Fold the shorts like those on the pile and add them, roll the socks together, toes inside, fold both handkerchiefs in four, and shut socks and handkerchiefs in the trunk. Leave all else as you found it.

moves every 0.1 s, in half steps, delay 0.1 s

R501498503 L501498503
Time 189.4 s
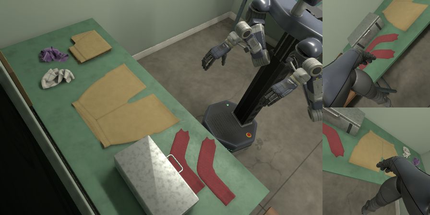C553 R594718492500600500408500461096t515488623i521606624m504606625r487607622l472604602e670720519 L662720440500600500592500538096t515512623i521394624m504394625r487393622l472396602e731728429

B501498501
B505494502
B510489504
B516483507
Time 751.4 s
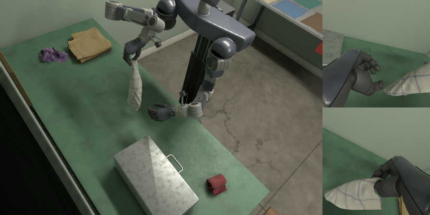C553 R478712480492600496409491458000t516548621i522558626m504553623r487551622l472553609e449679544 L510750438442547566575500566024t515473625i521434626m504434626r487433622l473431609e591766480

hold
hold
hold
hold
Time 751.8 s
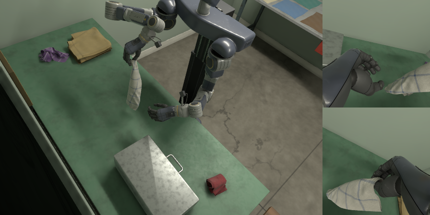C553 R478712480492600496409491458000t516548621i522558626m504553623r487551622l472553609e449679544 L510750438442547566575500566024t515473625i521434626m504434626r487433622l473431609e591766480

hold
hold
hold
hold
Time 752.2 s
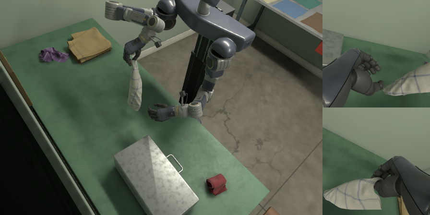C553 R478712480492600496409491458000t516548621i522558626m504553623r487551622l472553609e449679544 L510750438442547566575500566024t515473625i521434626m504434626r487433622l473431609e591766480

hold
hold
hold
hold
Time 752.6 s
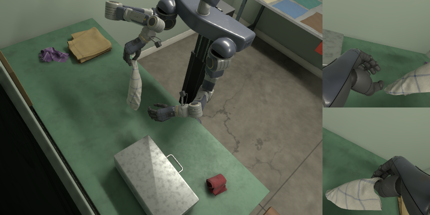C553 R478712480492600496409491458000t516548621i522558626m504553623r487551622l472553609e449679544 L510750438442547566575500566024t515473625i521434626m504434626r487433622l473431609e591766480

hold
hold
hold
hold
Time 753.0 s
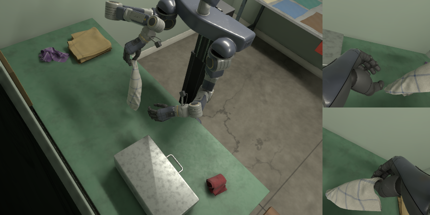C553 R478712480492600496409491458000t516548621i522558626m504553623r487551622l472553609e449679544 L510750438442547566575500566024t515473625i521434626m504434626r487433622l473431609e591766480

hold
hold
hold
hold
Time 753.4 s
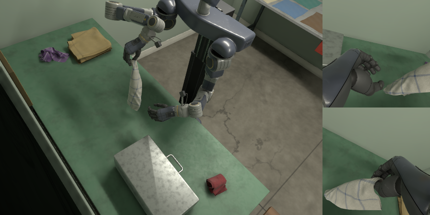C553 R478712480492600496409491458000t516548621i522558626m504553623r487551622l472553609e449679544 L510750438442547566575500566024t515473625i521434626m504434626r487433622l473431609e591766480

hold
hold
hold
hold
R498500496498508496500e501490501 L504496501501496501500
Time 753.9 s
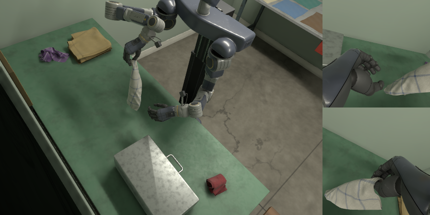C553 R478712480492600496409491458000t516548621i522558626m504553623r487551622l472553609e449679544 L510750438442547566575500566024t515473625i521434626m504434626r487433622l473431609e591766480

R494502492498516490500e506472505 L507492501501492501500
R493502490500520489500e506468505 L507490501500490500500
R494502492497520489500e507468507 L504490501500492500500m500499500
R495502490497520489500e507470504 L504488501501492501500
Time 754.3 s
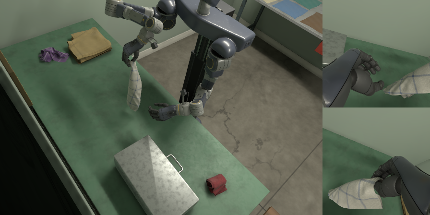C553 R477713478498600496405497469000t515548621i522558626m504553623r487551622l472553609e450674544 L510749438438547563571500570024t515473625i521434626m504434626r487433622l473431609e590766483

R494502489500520489500e507472501 L507490501500490500500
R494502489500520489500e506482497 L507490501500490500500
R493502490497520489500e501502493 L504490501499490501500t500501500
R493502490497520489500r500499500e500506492 L504490501500490503500
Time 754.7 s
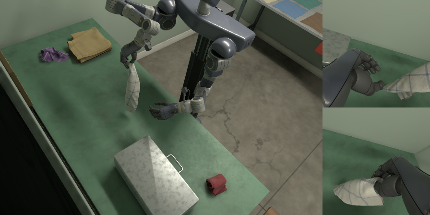C553 R475713476506600494401505484000t515549621i522558626m504553623r487551622l472553609e452668545 L511747437433546558566500575024t515473625i521434626m504433626r487433622l473431609e588765487

R494502492498520490500e503494494 L504490504501490501500
R494502492498520490500i498481492e503494494 L504490504500490500500
R495500490498518490500e501500493 L506490503500492500500i500499500r500499500l500499500
R495502490500518489500e503494494 L506490503501492501500
